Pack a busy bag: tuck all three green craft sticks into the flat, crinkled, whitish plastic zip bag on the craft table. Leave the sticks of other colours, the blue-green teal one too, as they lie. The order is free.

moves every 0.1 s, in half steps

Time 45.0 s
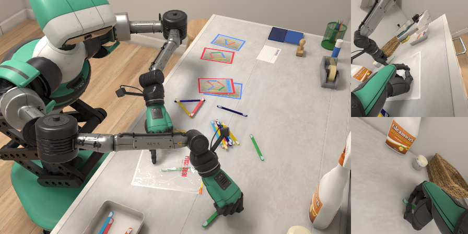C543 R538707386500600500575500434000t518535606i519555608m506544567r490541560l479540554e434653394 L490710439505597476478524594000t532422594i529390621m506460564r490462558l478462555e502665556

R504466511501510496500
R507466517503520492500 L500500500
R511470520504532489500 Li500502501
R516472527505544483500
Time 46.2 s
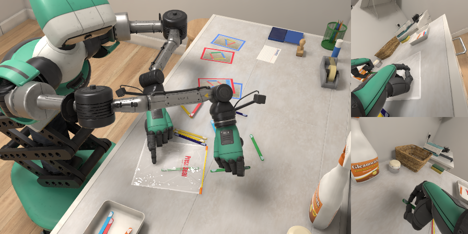C543 R551694408536593492484498401000t518535606i519555608m506544567r490541560l479540554e452650419 L490710439505597476478524594000t532422594i529390622m506460564r490462558l478462555e502665556

R506506521502534486500 L500502500
R501508516502524490500
R498516514501514496500
R496514510500506498500 Li500502500
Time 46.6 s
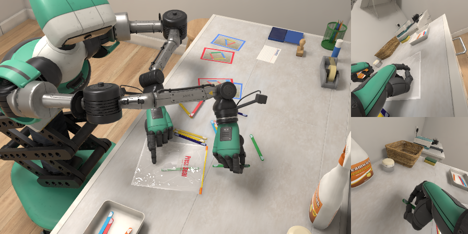C543 R551697411540591487469500405000t518535606i519555608m506544567r490541560l479540554e456653427 L490710439505597476478524594000t532422594i529390622m506460564r490462558l478462555e502665556

R497508504 L500500500
hold
L498500500
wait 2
L500502500
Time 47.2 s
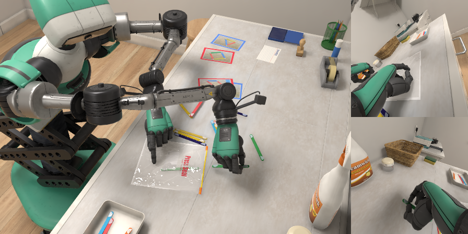C543 R551697411540591487469500405000t518535606i519555608m506544567r490541560l479540554e456653426 L490710439505597476478524594000t532422594i529391621m506460564r490462558l478462555e502665556

R496506501502502502500
R493514503501504504500
R491516505503506505500
R487514502503506507500
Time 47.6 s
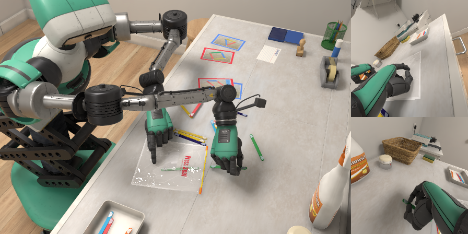C543 R549700412537592487466501406000t518535606i519555608m506544567r490541560l479540554e456655427 L490710439505597476478524594000t532422594i529390621m506460564r490462558l478462555e502665556

R484510501505504509500 Li500502501
R479508503506502511500
R481508505506500511500
R483506505504500511500
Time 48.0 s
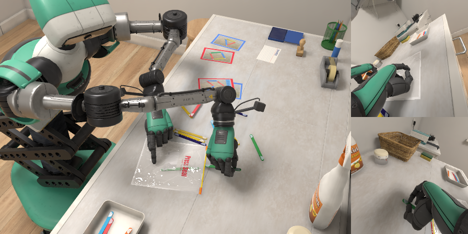C543 R545702413530595490465501406000t518535606i519555608m506544567r490541560l479540554e456655426 L490710439505597476478524594000t532422594i529390621m506460564r490462558l478462555e502665556

R483506507504500511500 Li499501501
R482506509506500511500
R480506509506500513500e496496499
R478508510506500513500e498492500
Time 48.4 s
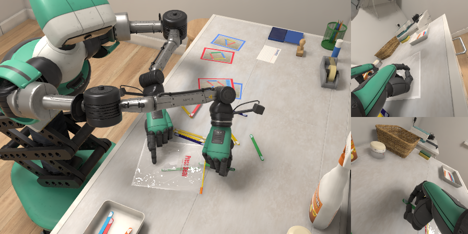C543 R541704414522597494465502406000t518535606i519555608m506544567r490541560l479540554e456655426 L490710439505597476478524594000t532422594i528389621m506460564r490462558l478462555e502665556

R475504514505500509500
R471500513 Li500503501
R471500515502500502500
R473500514
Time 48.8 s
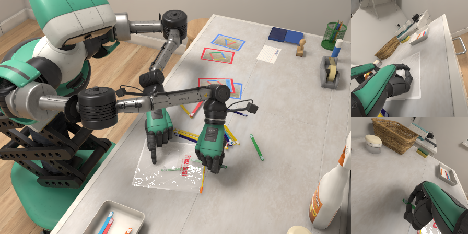C543 R535704418519598495465502406000t518535606i519555608m506544567r490541560l479540554e454652421 L490710439505597476478524594000t532422594i528390621m506460564r490462558l478462555e502665556

R478502512501500504500 Li500503501
R482504509505500509500
R485510507506500513500
R486514508507500517500
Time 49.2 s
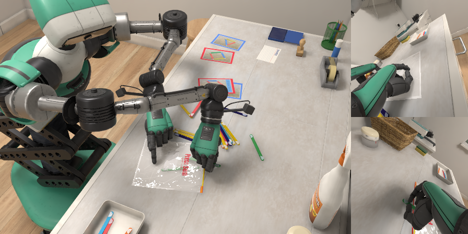C543 R531706420512599498465503407000t518535606i519555608m506544567r490541560l479540554e453652419 L490710439505597476478524594000t532422594i529390621m506460564r490462558l478462555e502665556

R493516505505500519500
R500514500503500519500
R502512498502500514500 Li500504501
R502508500501500508500
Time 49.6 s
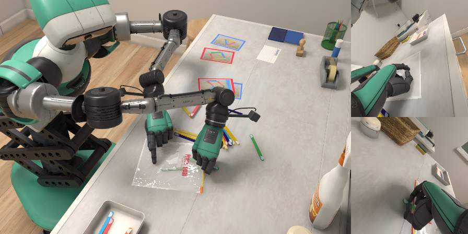C543 R531708420500600500464501407000t518535606i519555608m506544567r490541560l479540554e456656426 L490710439505597476478524594000t532422594i529390621m506460564r490462558l478462555e502665556

R500504500
hold
hold
hold
Rt500501499i500498499
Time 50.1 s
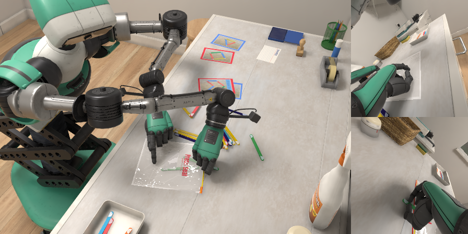C543 R531709420500600500464500407000t518535606i519555608m506544567r490541560l479540554e456657426 L490710439505597476478524594000t532422594i529391621m506460564r490462558l478462555e502665556

R500498500t501500500i500499500
R500496500t500499500i500501500
R500494500t500498500i500502500
R500494500t500497501i500503500 Li500502502
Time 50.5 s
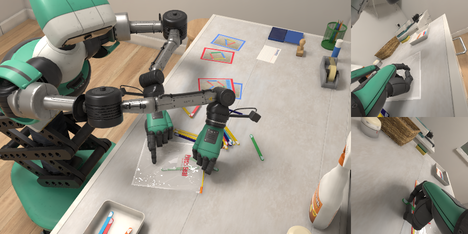C543 R531708420500600500464500407002t518533606i519556608m506544567r490541560l479540554e456656427 L490710439505597476478524594000t532422594i529390621m506460564r490462558l478462555e502665556

R500492500t500494500i499509500m500500502r500500502l500500502
R502488500t499489501i498513500m500499504r500499504l500499504
R504486499500494500500t499493501m500500506r500499505 Li500503501
R506486499504474503500t499497500r500499503 Li500501500
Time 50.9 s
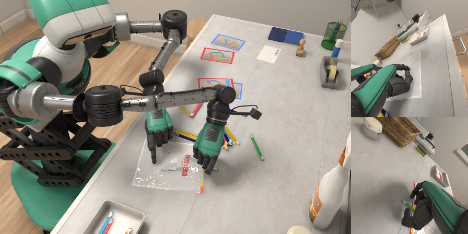C543 R531706420500600500468500405017t517524607i517569608m506543572r490540564l478539558e456656427 L490710439505597476478525594000t532422594i529390622m506460564r490462558l478462555e502665556

R507488497507452507500m500501503r500500502l500500502 L500502500i500502500
R507488495511440508500e478472454 L498500500i499503500
R509492495513434508500 Li499504501
R509492495511432508500
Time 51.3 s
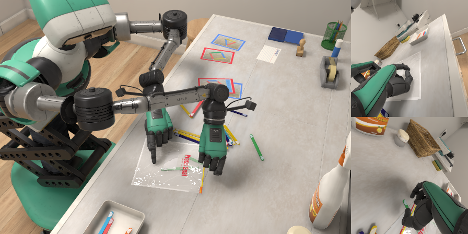C543 R533704419492599506511507401017t517524607i517570608m506544574r490540566l478539559e452651418 L490710439505597476478524594000t532422594i528391621m506460564r490462558l478462555e502665556

R509494497511432508500 L500502500
R509496497513432508500
R507498495513432508500
R507500495511434506500e476500463
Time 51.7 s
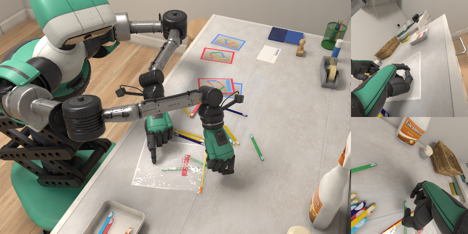C543 R534703419482598508556517419017t517524607i517570608m506544574r490540566l478539559e447651410 L490710439505597476478524594000t532422594i529391621m506460564r490462558l478462555e502665556

R507500495511436506500
R507500495511438508500
R507502495509444508500 Li500502500
R505504497509452506500
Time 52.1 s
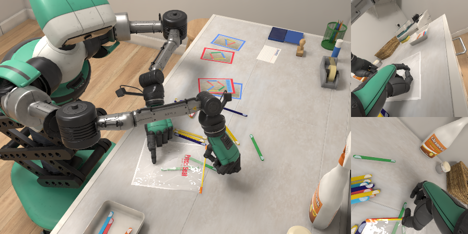C543 R535704418474596505583525450017t517524607i517570608m506544574r490540566l478539559e445652405 L490710439505597476478524594000t532422594i529391621m506460564r490462558l478462555e502665556

R503504496507460505500 Li500501500
R502502498504474503500 Li500501501
hold
hold
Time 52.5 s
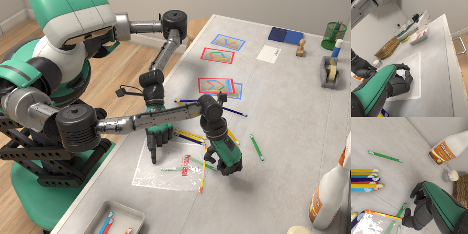C543 R536704418471596503589528465017t517524607i517570608m506544574r490540566l478539559e444654404 L490710439505597476478524594000t532422594i529390621m506460564r490462558l478462555e502665556

hold
Rt490491509
Rt490492510 Li500502501
Rt490485508
Rt493479504
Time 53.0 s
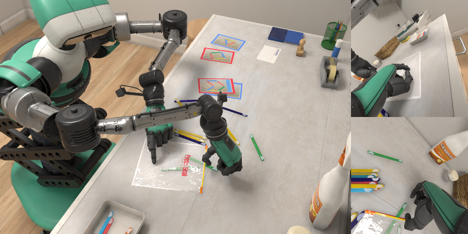C543 R536704417472596503589528464027t507515616i517570608m506544574r490540566l478539559e444654404 L490710439505597476478524594000t532422594i529390621m506460564r490462558l478462555e502665556

Rt495477502
Rt496478500
Rt497483499
Rt497487498
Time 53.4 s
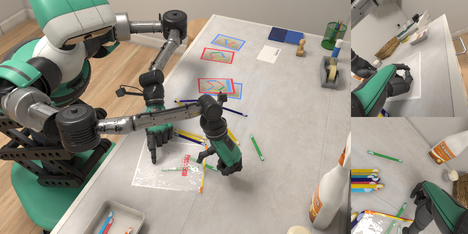C543 R536704417472596503589528464054t501487618i517570608m506544574r490540566l478539559e444654404 L490710439505597476478524594000t532422594i529390621m506460564r490462558l478462555e502665556

Rt498490498 Li500503501
Rt499491497
Rt499492497
Rt499494497
R498500500t499495497
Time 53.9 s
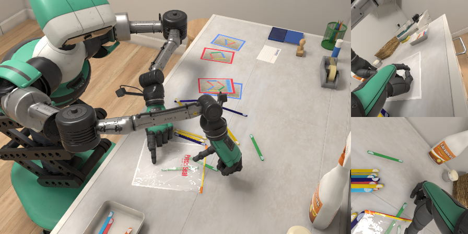C543 R536704417472596503589528464064t499478616i517570608m506544574r490540566l478539559e444654404 L490710439505597476478524594000t532422594i529390621m506460564r490462558l478462555e502665556

R496502499500500498500
R492506499499500496500e486494485
R490506500497500493500
R492506501497500493500
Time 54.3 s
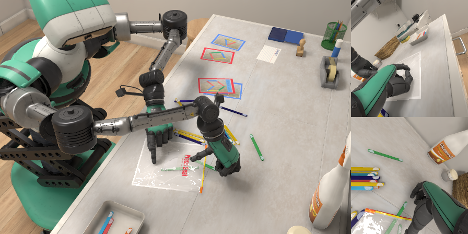C543 R534705417474597502590525464069t499473614i517570608m506544574r490540566l478539559e442653402 L490710439505597476478524594000t532422594i529390621m506460564r490462558l478462555e502665556

R496508501
R498510500
R500508500
R500506500 Li499502500
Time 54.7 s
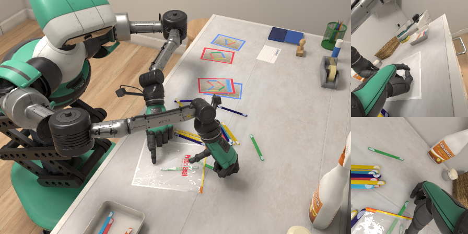C543 R534707417476597502590523464069t499473614i517570608m506544574r490540566l478539559e441654400 L490710439505597476478524594000t532422594i529390621m506460564r490462558l478462555e502665556

R500506500
R498506500
R498506500 Li500502501
R500500500
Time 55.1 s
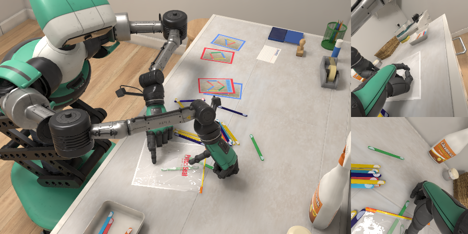C543 R534708417476597502590523464069t499473614i517569607m506544574r490540566l478539559e441654400 L490710439505597476478524594000t532422594i529390621m506460564r490462558l478462555e502665556

R500498500
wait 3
Li500502501
hold
L500502498
R495500505 Li500502501
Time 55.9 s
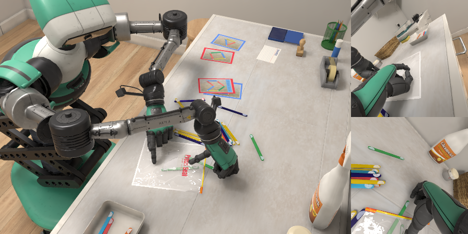C543 R534708417476597502590523464069t499473614i517570608m506544574r490540566l478539559e441654400 L490710439505597476478524594000t532422594i529390621m506460564r490462558l478462555e502665556

R488500510 L500502500
R482500511
R482500509
R483500507
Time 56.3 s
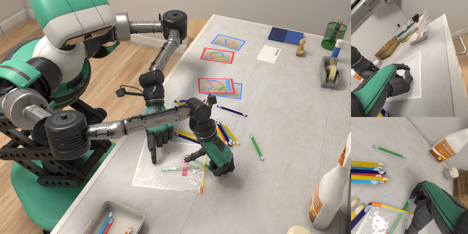C543 R530708419476597502590523464069t499473614i517570608m506544574r490540566l478539559e439654398 L490710439505597476478524594000t532422594i529390621m506460564r490462558l478462555e502665556

R485500507
R486500508
R487500506 Li499503501
R489500504
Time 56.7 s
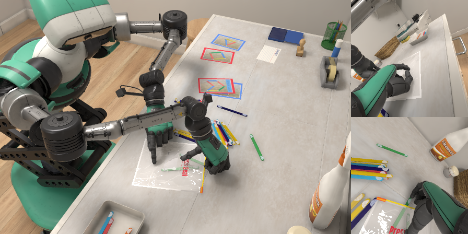C543 R527708421476597502590523464069t499473614i517570608m506544574r490540566l478539559e437654396 L490710439505597476478524594000t532422594i529390621m506460564r490462558l478462555e502665556

hold
hold
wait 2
R495500503 Li500504502
R490500508
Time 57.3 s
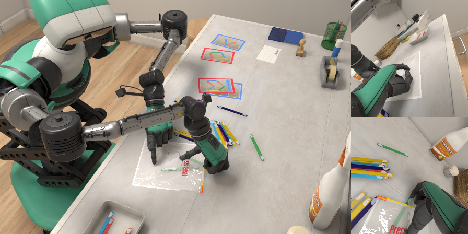C543 R527708421476597502590523464069t499473614i517570608m506544574r490540566l478539559e437654396 L490710439505597476478524594000t532422594i529390621m506460564r490462558l478462555e502665556

R486500508
R485500506
R485500506 L500502500
R487500506 Li499504501
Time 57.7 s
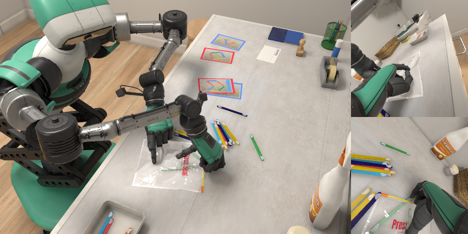C543 R524708423476597502590523464069t499473614i517570608m506544574r490540566l478539559e435653394 L490710439505597476478525594000t532422594i529390622m506460564r490462558l478462555e502665556

R491500505
hold
hold
Li500503501
hold
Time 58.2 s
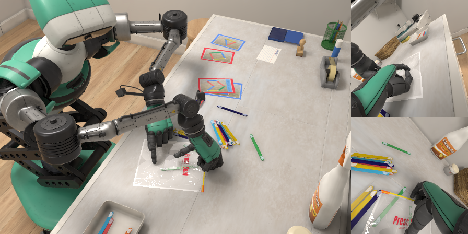C543 R523708423476597502590523464069t499473614i517570608m506544574r490540566l478539559e435653394 L490710439505597476478524594000t532422594i529391622m506460564r490462558l478462555e502665556

R502498498t516517510i500497500
R513488498t516523511i500495500
R520478499500502500500t513524509
R520476501498514498500t504515503i500497500 Li499503500
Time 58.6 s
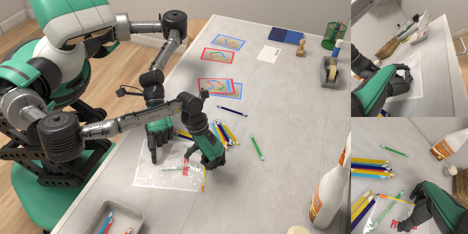C543 R526705423476597502590523463044t514496624i517565608m506544574r490540566l478539559e436653396 L490710439505597476478524594000t532422594i529391622m506460564r490462558l478462555e502665556

R516480503497526495500t501511500e517482521
R510482502495540495500t500509494i500499500e516480523 L498500500i499502500
R508482503493550495500t500509490e520482528 Li500504501
R507486507493558495500t501512484e524484535 L500502500i500501501
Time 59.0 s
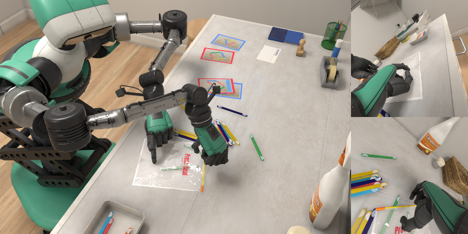C543 R528702424480598505575518436030t515509617i518564608m506544574r490540566l478539559e440649400 L490710439505597476478524594000t532422594i528392621m506460564r490462558l478462555e502665556

R508488510491564492500t501512487e527484541
R508488512489568492500t501511492 Li500503502
R506494513489570492500t501509497 Li500502501
R506500513491570492500t502511499 Li500502501
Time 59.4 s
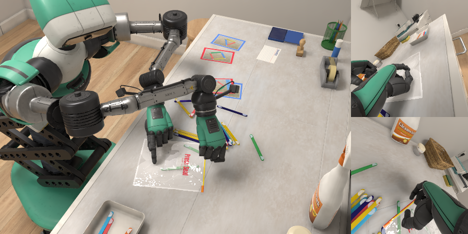C543 R530700426489599506536510407016t516523607i518564608m506544574r490540566l478539559e446647410 L490710439505597476478524594000t532422594i529391622m506460564r490462558l478462555e502665556

R506506513491568492500t501504498i501494497
R506508515491566494500t500499500i500499500e535514567 Li500501501
R504510515491562494500t500502500i500501500e531516566
R502512511491554494500e524518559
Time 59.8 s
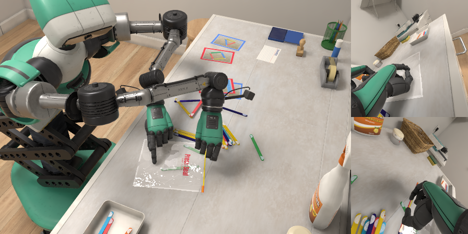C543 R531702429497600503490503401012t517527607i518563607m506544574r490540566l478539559e454650423 L490710439505597476478524594000t532422594i529390622m506460564r490462558l478462555e502665556

R501514508493546495500i500499500 L498502500
R499516506494536497500t501508496i502491496m500500498r500500498l501500499
R497516504496526497500t500501500i500501500m500500501r500500501l501500500e512528524
R498510502498514498500r500500501
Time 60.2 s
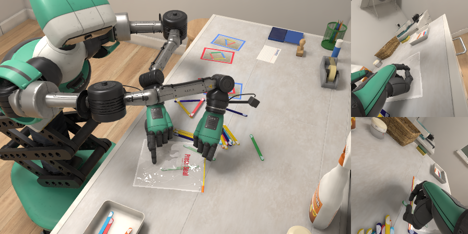C543 R531705430500600500467500406005t518532605i519560606m506544574r490540565l479539559e457655431 L490710439505597476478524594000t532422594i529390622m506460564r490462558l478462555e502665556

Li501503500
Ri499502501
hold
hold
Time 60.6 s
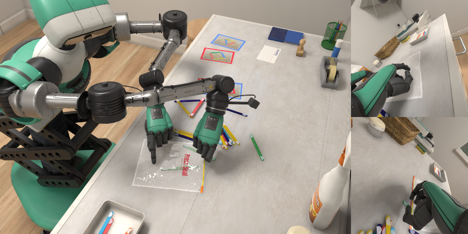C543 R531705430500600500466500406009t517530606i518564608m506544575r490540566l479539559e458656431 L490710439505597476478524594000t532422594i529390621m506460564r490462558l478462555e502665556

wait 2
Li499502501
hold
R498504500
R496508497 L500502500
R496510497
R498510498e501514494
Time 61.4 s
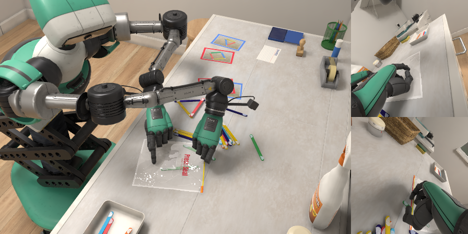C543 R531706429500600500466500406009t517530606i518564608m506544575r490540566l479539559e457657430 L490710439505597476478524594000t532422594i529390621m506460564r490462558l478462555e502665556

R500512500e503518496 Li499502501
R500512500
R500508500
R498506500 Li500503502
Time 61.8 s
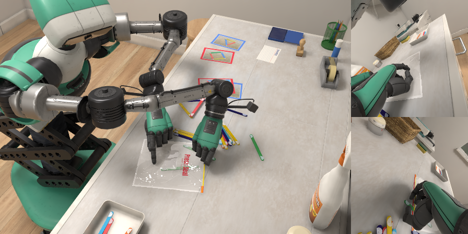C543 R531708429500600500466500406009t517530606i518564608m506544575r490540566l479539559e458659429 L490710439505597476478524594000t532422594i529390621m506460564r490462558l478462555e502665556

R498508500
R500508500
R500506500
R500500500 L500502500
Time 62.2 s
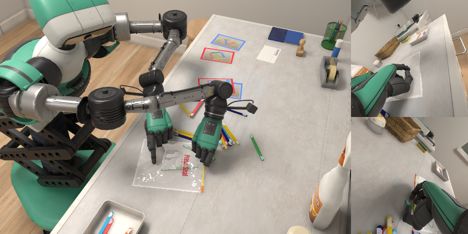C543 R531709429500600500466500406009t517530606i518564607m506544575r490540566l479539559e457660429 L490710439505597476478525594000t532422594i529390622m506460564r490462558l478462555e502665556

hold
Ri500500501
Li500503501
hold
R500500500 Li500503500
hold
Rt500504500i500496500
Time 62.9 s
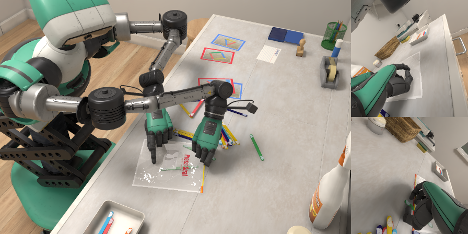C543 R531709429500600500466500406009t517530606i518564608m506544575r490540566l479539559e457660429 L490710439505597476478524594000t532422594i529390621m506460564r490462558l478462555e502665556

Rt500505500i500495500 Li499503501
hold
Ri500495500
Rt500501500i500495500
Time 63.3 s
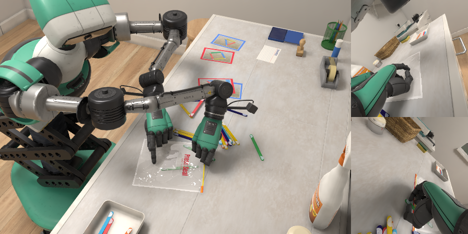C543 R531709429500600500466500406002t517535606i518559608m507544575r490540566l479539559e457660429 L490710439505597476478524594000t532422594i529390621m506460564r490462558l478462555e502665556

Rt500501500
Ri500499500 Li500502501
Rt500500499i500498499m500500499r500500499
R500502500t501501498i501497498m500500497r500500497l500500497
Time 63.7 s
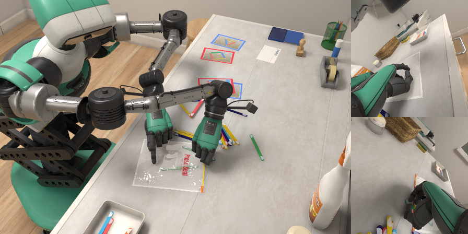C543 R531709429500600500466500406000t517535606i519556608m507544574r490540566l479539559e457660429 L490710439505597476478524594000t532422594i529390621m506460564r490462558l478462555e502665556

Rt501502499
R500502500i500497499m500500497r500500497
Rt500503499i500498500m500500497r500500497l500500498
Rm500500497l500500498
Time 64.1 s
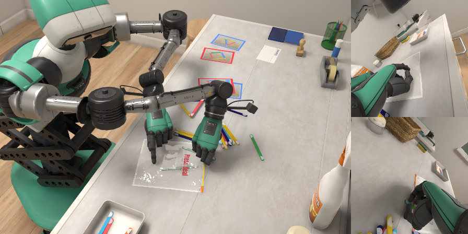C543 R531709429500600500466500406000t518535606i519555607m507544571r490540562l479539556e457660429 L490710439505597476478524594000t532422594i529390621m506460564r490462558l478462555e502665556

Rm500500497r500501498l500501498
hold
Rm500500498r500501499l500501499
hold
hold
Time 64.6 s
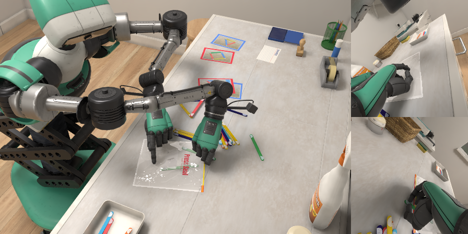C543 R531709429500600500466500406000t518535606i519555607m507544567r490541560l478541554e457660429 L490710439505597476478524594000t532422594i529390621m506460564r490462558l478462555e502665556

R500498500
R502496498r499501499
R502494490500498500500
R500494486500496500500t500503499i501497498
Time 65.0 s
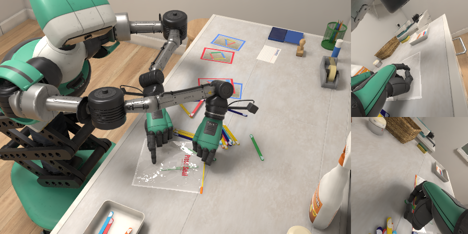C543 R531709428500600500467500405000t518536606i519555608m507544567r490542559l478541554e457660429 L490710439505597476478524594000t532422594i529390621m506460564r490462558l478462555e502665556

R499496482500496500500
R499498480500496500500
R497500479
R495500481500498500500
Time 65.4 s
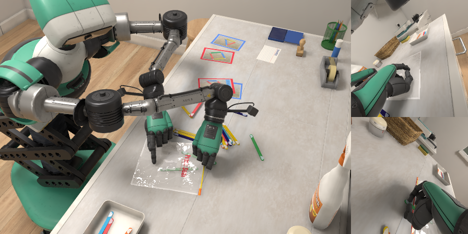C543 R531709424500600500470500405000t518536606i519555608m507544567r490542559l478541554e456659426 L490710439505597476478524594000t532422594i529390621m506460564r490462558l478462555e502665556

R496502485500498500500 Li499502501
R497502491
L500502500
R498500498
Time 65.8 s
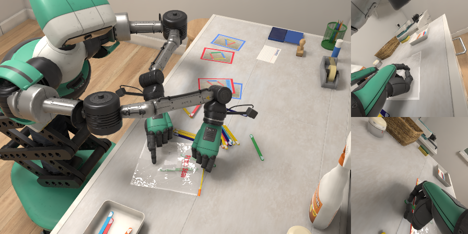C543 R530709423500600500470500404000t518536606i519555608m507544567r490542559l478541554e456659424 L490710439505597476478524594000t532422594i529390621m506460564r490462558l478462555e502665556

hold
Li500502501
hold
hold
R499498494500504500500
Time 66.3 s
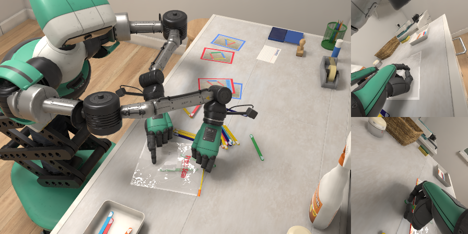C543 R530709422500600500470500405000t518536606i519555608m507544567r490542559l478541554e456659423 L490710439505597476478524594000t532422594i529390621m506460564r490462558l478462555e502665556

R498498487500510500500
R497500483500514500500 L500500500
R497502483500514500500
R496500485500510500500 L500502500
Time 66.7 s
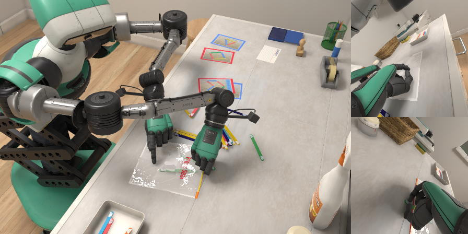C543 R530709419500600501462501407000t518536606i519555608m507544567r490542559l478541554e456660424 L490710439505597476478524594000t532422594i529390622m506460564r490462558l478462555e502665556

R498500489500506500500
hold
hold
hold
hold
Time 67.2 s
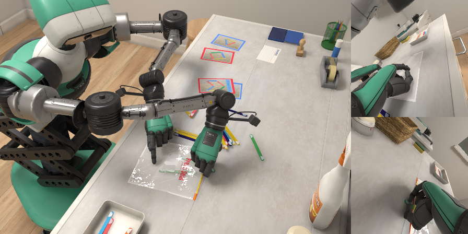C543 R529709418500600501460501408000t518536606i519555608m507544567r490542559l478541554e456660425 L490710439505597476478524594000t532422594i529390621m506460564r490462558l478462555e502665556

hold
hold
Li499503501
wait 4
R498498500t500501500i500498499
